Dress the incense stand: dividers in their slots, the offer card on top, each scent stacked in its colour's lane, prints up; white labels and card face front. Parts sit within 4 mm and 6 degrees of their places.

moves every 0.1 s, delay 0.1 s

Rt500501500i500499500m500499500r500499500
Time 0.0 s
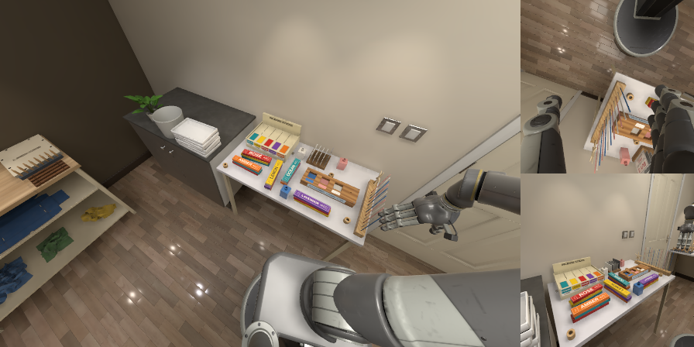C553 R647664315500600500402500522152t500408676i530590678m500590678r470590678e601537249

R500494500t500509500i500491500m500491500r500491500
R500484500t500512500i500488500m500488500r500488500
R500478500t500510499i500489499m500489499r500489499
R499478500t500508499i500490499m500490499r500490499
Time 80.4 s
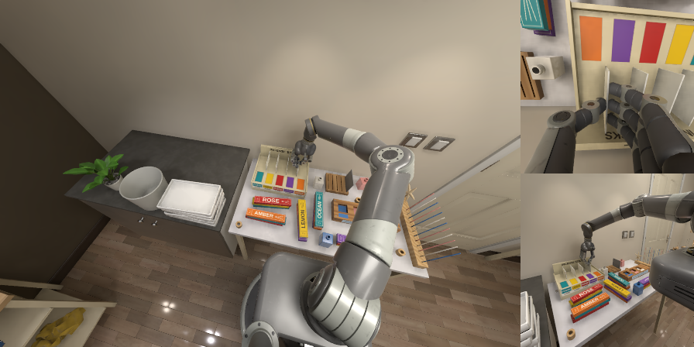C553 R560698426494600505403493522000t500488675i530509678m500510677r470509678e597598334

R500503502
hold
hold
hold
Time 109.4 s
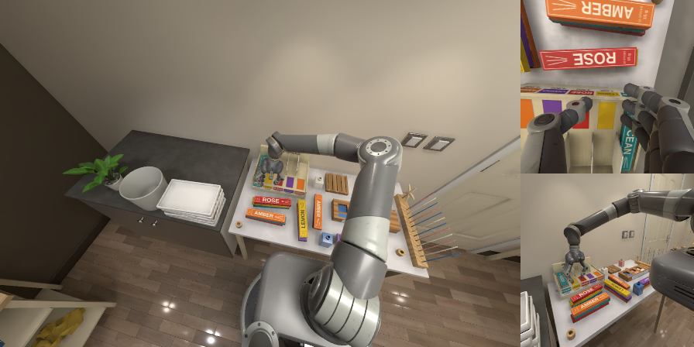C553 R518702388492600496402493518051t500462676i530536678m500536678r470537678e596589332

R539502445499497500500e540484464
R539501445500497500500e537484461
R539501445500497500500e534483458
R540501445499497499500e531484456
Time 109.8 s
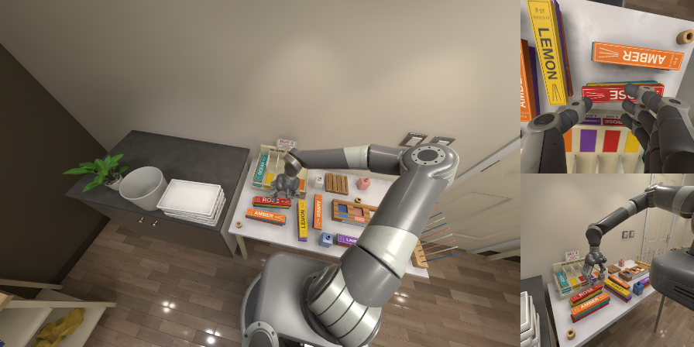C553 R536702363491600497401492514052t500462676i530537678m500537678r470537678e613582314

R539502446499497499500
R536503449
R532504455500498500500
R523505468e513493470
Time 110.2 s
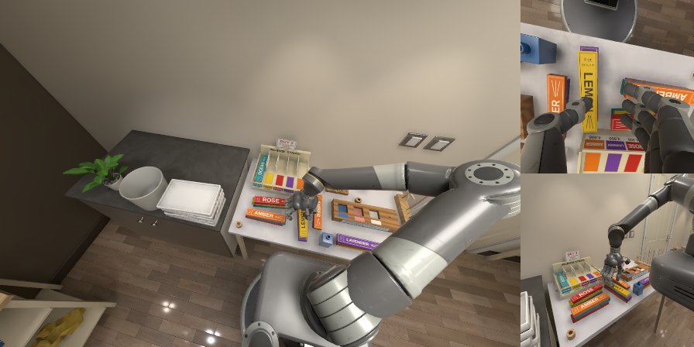C553 R553703340492600497401492510052t500462676i530537678m500537678r470537678e624575294

R514505481e508499483
R506504492
hold
R501500500
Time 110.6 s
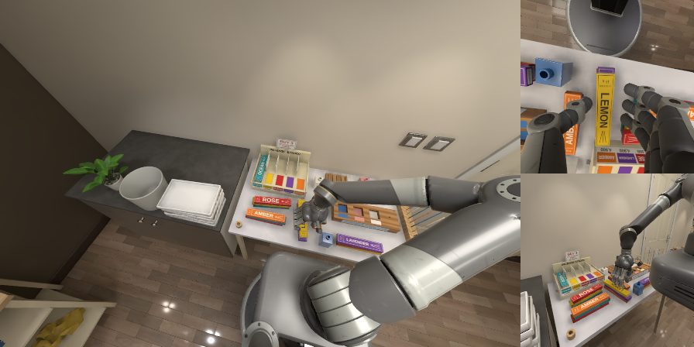C553 R558705332492600497401492509052t500462676i530537678m500537678r470537678e626574289

hold
hold
hold
hold
hold
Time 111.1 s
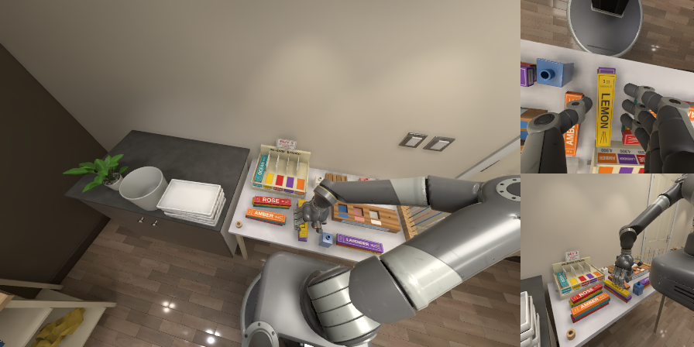C553 R558705332492600496401492509052t500462676i530537678m500537678r470537678e626574289

R499504500
R499509500
R499520500
R499530500e503523517
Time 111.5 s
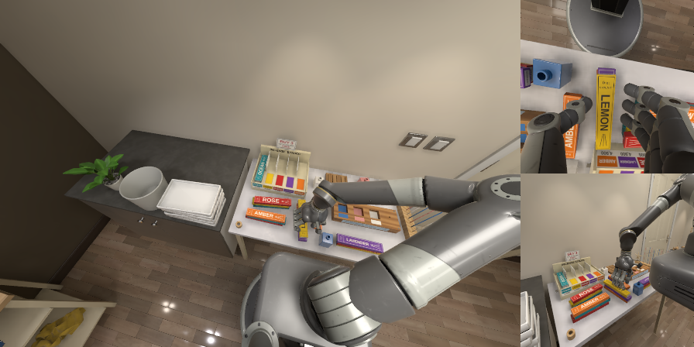C553 R558708333492600496401492509052t500462676i530537678m500537678r470537678e626576291

R499529500e503524515
R499521499t500504500i500496500m500496500r500496500e502517510
R500511499t500505500i500495500m500495500r500495500
R500504500t500505500m500495500r500495500
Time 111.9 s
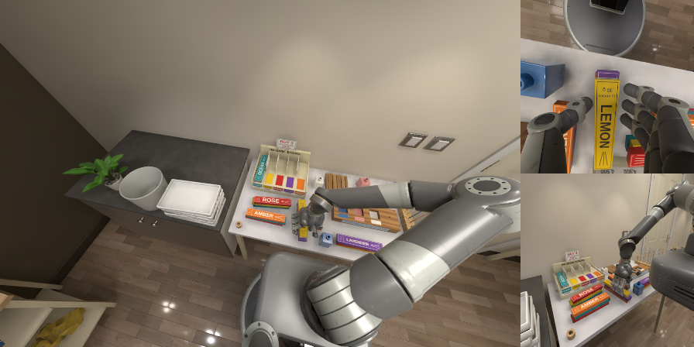C553 R558720332492600496401492509046t500464676i530534678m500534678r470534678e627585297

Rt500505500i500495500m500495500r500495500
Rt500505500i500496500m500495500r500495500
Rt500502500i500499500m500499500r500499500
Rt500504499i500499500m500499500r500499500
Rt500507498i500498499m500498499r500498499
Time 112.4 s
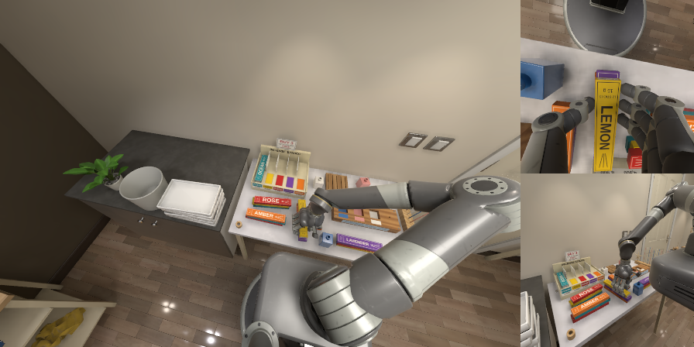C553 R558720332492600496401492509040t500467676i530530678m500530678r470530678e627586298

Rt500508498m500497499
R500496500t500509498i500496499m500495499r500496499
R500488500t500508498
R500479500i500495499r500495499
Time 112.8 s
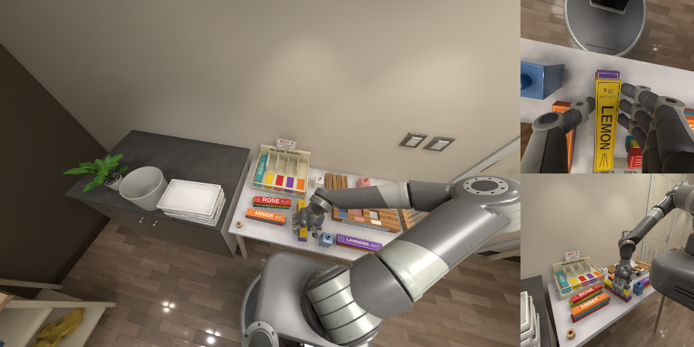C553 R558719332492600496401492509038t500469676i530530678m500530678r470530678e627585297

R500471500e497478486
R500469500e497478483
R500478499e498485487
R500489500
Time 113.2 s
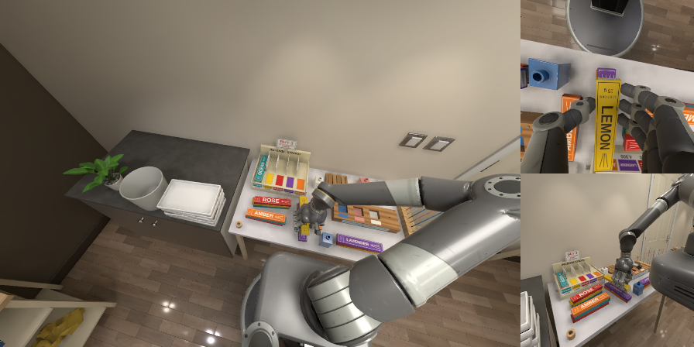C553 R558706332492600497401493509037t500469676i530530678m500530678r470530678e626574290

hold
hold
hold
hold
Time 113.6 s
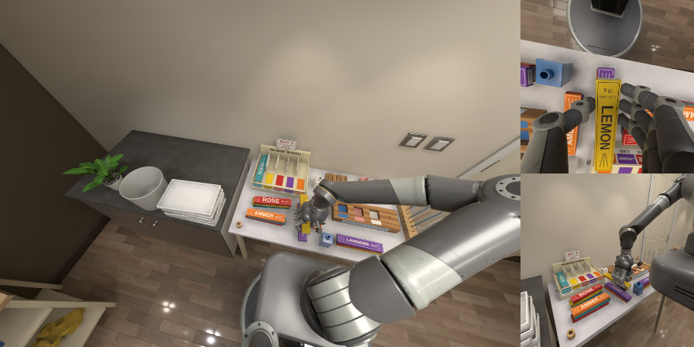C553 R558705332492600496401492509037t500469676i530530678m500530678r470530678e626574290

R499499501
R498497504
R493490513500501500500
R487482523
R479475535500502500500e486497521
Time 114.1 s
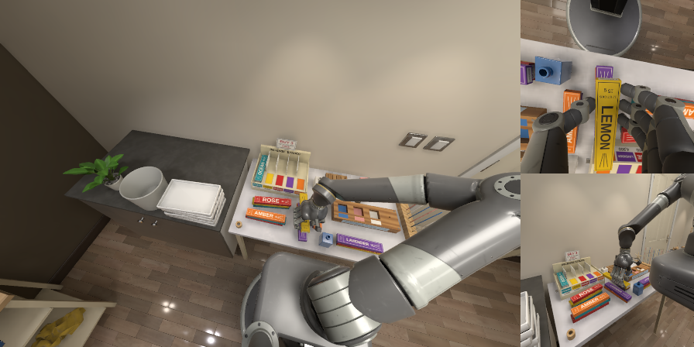C553 R555702336492600496401492510037t500469676i530530678m500530678r470529678e623573293

R473472546500502500500e483499528
R469476553499502500500e479503537
R467484556499503500500e476508542
R466492558500503501500e472513544
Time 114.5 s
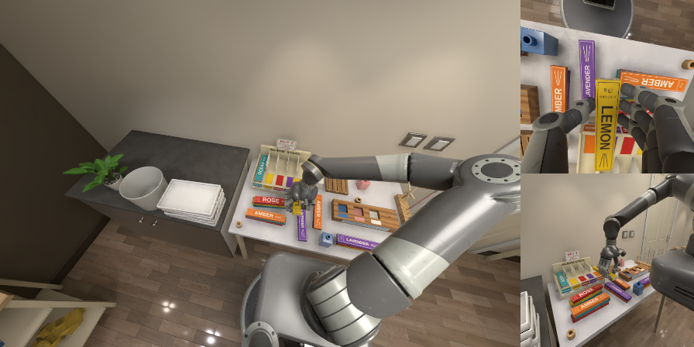C553 R543691357492600495401493513037t500469676i530530678m500530678r470529678e614574309

R465497560501503501500e469516544
R465500560501503500500e465519544
R465501560501502500500e462520541
R467501558501502500500e461520536
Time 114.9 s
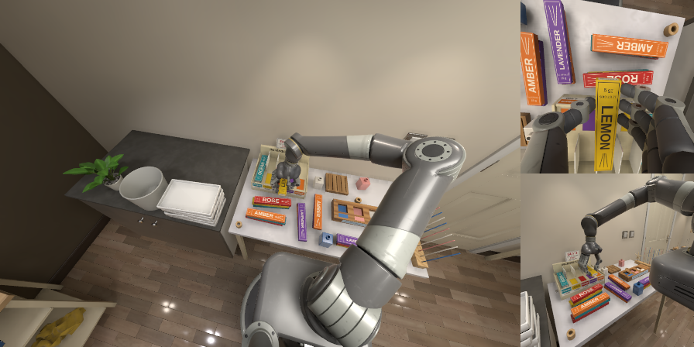C553 R528690383491599495402492518037t500469676i530530678m500530678r470529678e598582328

R471501553501503500500
R479502540
R488503526
R495503513
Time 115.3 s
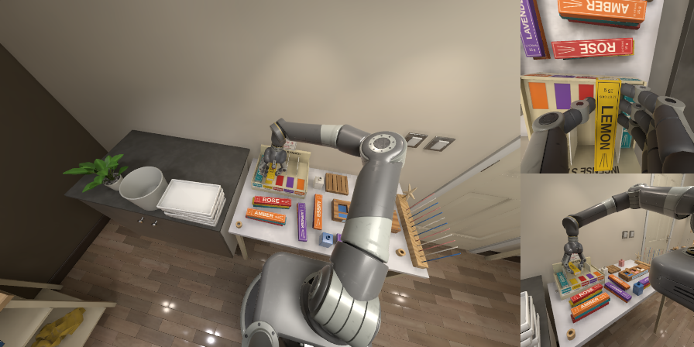C553 R516691404491599495402492521037t500469676i530530678m500530678r470529678e584589338

R500501505
hold
hold
hold
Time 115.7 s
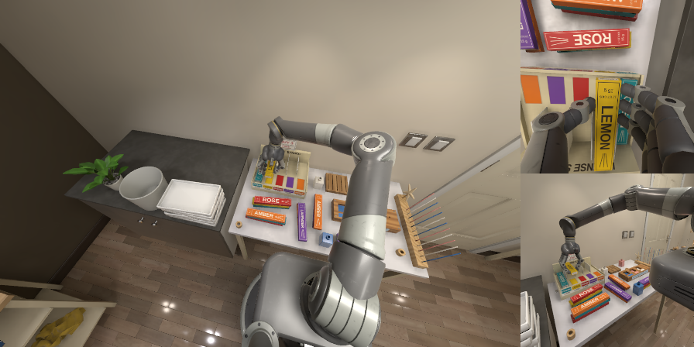C553 R515691406491600496402492521037t500469676i530530678m500530678r470529678e583589339

hold
hold
R500502500
R500505501
R502514503499501501500
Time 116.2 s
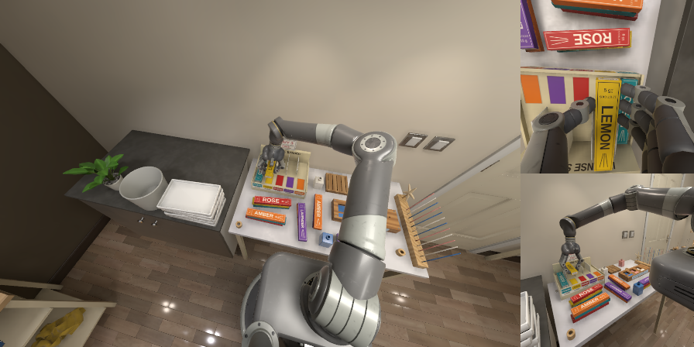C553 R515691406491600496402492521037t500469676i530530678m500530678r470529678e583590339

R504522505
R504527506e500521506
R502527505500500501500
R500523503
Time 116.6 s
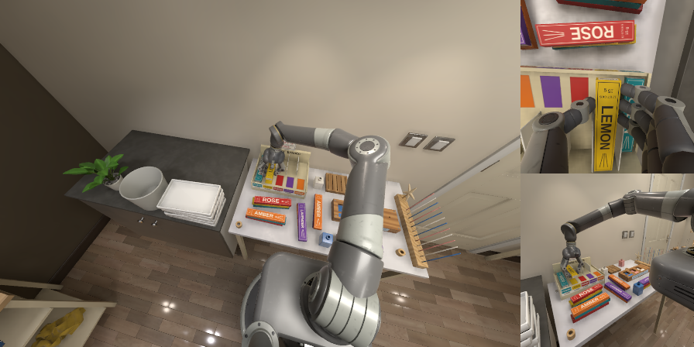C553 R516702408490599495403491521037t500469676i530530678m500530678r470529678e583599342

R499517501
R499511500
R499507500500500500500t500506498i500497499m500497499r500497499
Rt500502500i500499500m500499500r500499500
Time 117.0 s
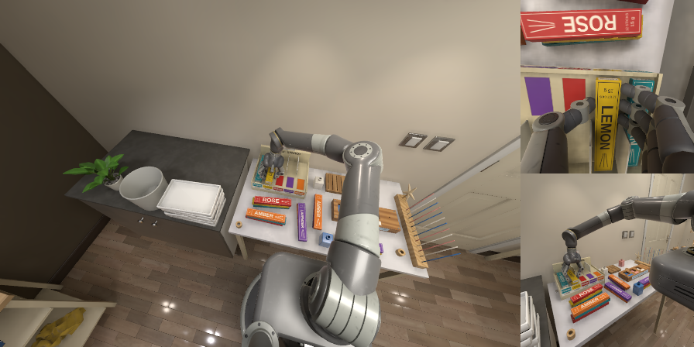C553 R516709409489599495403491522037t500469676i530530678m500530678r470529678e582602342

R500501500t500499500i500501500m500501500r500501500
R500500500t500498500i500502500m500502500r500502500
Rt500498500i500503500m500503500r500503500
hold
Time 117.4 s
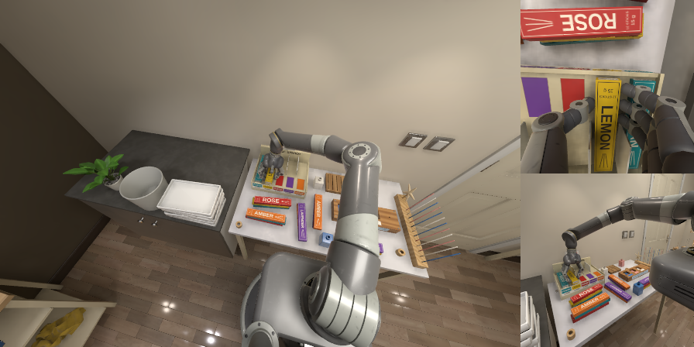C553 R516710409489599495403491521041t500467676i530531678m500531678r470531678e582602343

R500500500t500498500i500501500m500501500r500501500
Ri500499500
Ri500499500
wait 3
R500498500
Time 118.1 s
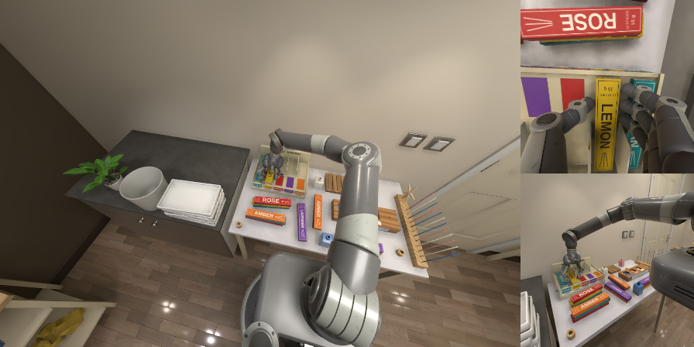C553 R516710409489599495403491521045t500465676i530532678m500533678r470533678e581602343

R500494499
R499490498500502500500t500496500i500504500m500504500r500504500
R497486493500509500500
R495484486500516500500m500503500e510487493
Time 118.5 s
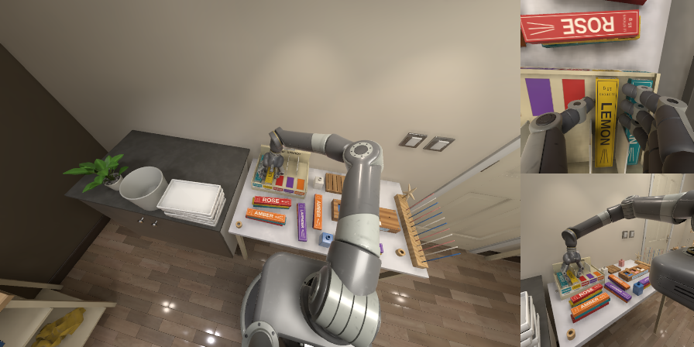C553 R515706408489599495404491527050t500463676i530535678m500535678r470535678e583599342

R493489479500524499500e512486491
R491495474500530499500e509485492
R489499473500532499500e507486493
R490500473500533499500e506489494
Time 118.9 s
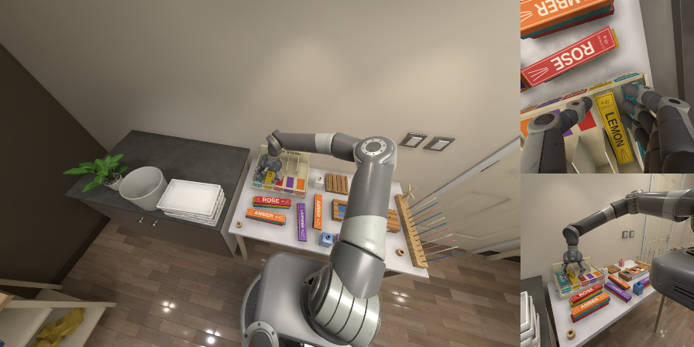C553 R512702397490599501424492564052t500461676i530536678m500536678r470536678e587592338

R490501472500533500500e503488495
R490501472500532500500e500488496
R490501473500532499500e497491498
R489501473499533499500
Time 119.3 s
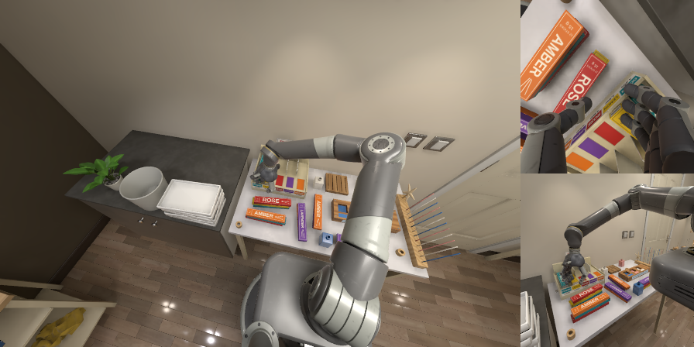C553 R507703385493600506464492593052t500461676i530536678m500536678r470536678e587587336

R489503473499533500500
R491504476500529500500
R494504483500520500500
R497505490499512500500
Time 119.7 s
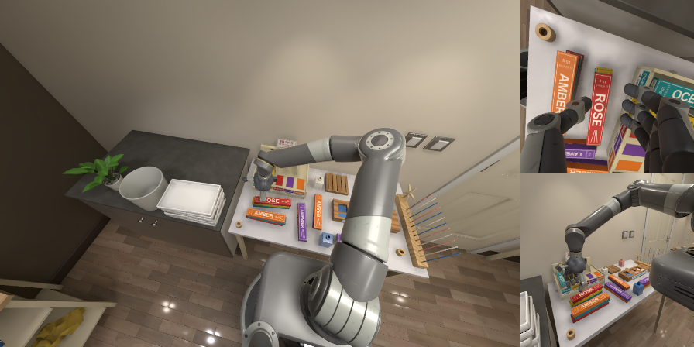C553 R503704376495600508503492600052t500461676i530536678m500536678r470536678e585584337

R499504496
hold
hold
hold
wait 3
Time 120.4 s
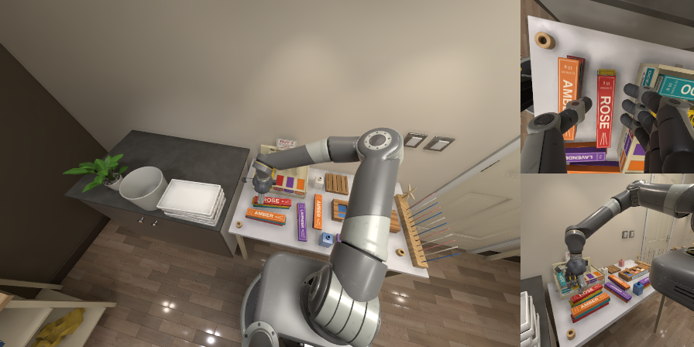C553 R503705374496600508510493599052t500461676i530536678m500536678r470536678e584585337

R500503500
R501509500e500508503
R501521500e499515506
R502530501500501500500e497520508
R501528501e497519507
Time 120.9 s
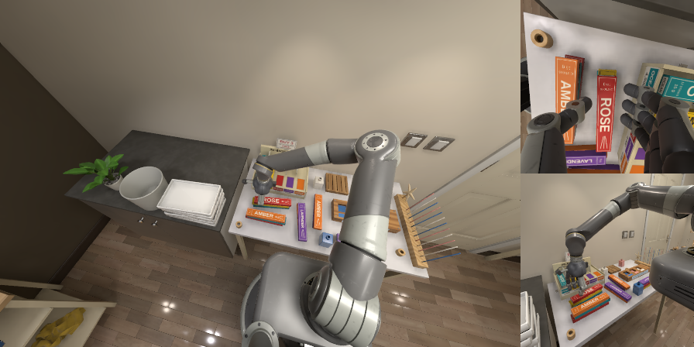C553 R503712374496600507510493599052t500461676i530536678m500536678r470536678e583591340

R501520501t500505500i500496500m500495500r500496500e497514505
R501512499i500495500r500495500e498507503
R500505499t500506500m500495500r500495500e499503501
Rt500506500i500496500m500495500r500495500e500500500
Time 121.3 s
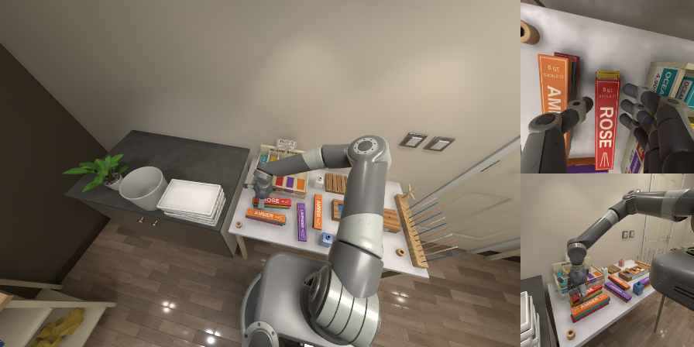C553 R504720374496600507510493599044t500465676i530533678m500532678r470533678e582595341

Ri500496500m500496500r500495500
Rt500503499i500499500m500499500r500499500
Rt500505498i500499500m500498499r500498499
Rt500508497i500498499m500497499r500497499
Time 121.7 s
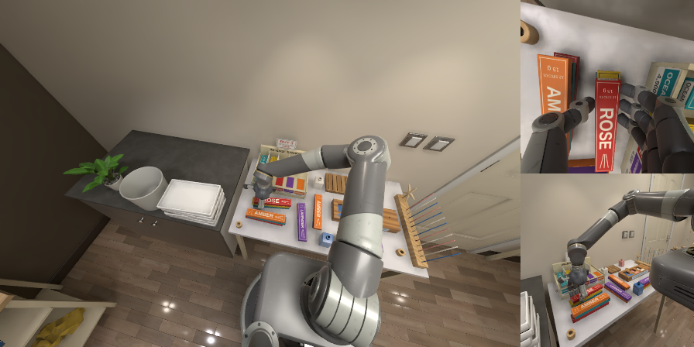C553 R504720374496600508510493599039t500468676i530530678m500530678r470530678e582594341

R500499500t500507498m500496499
R500496500t500507498i500496499m500495499r500496499
R500487500r500495499
R500478500
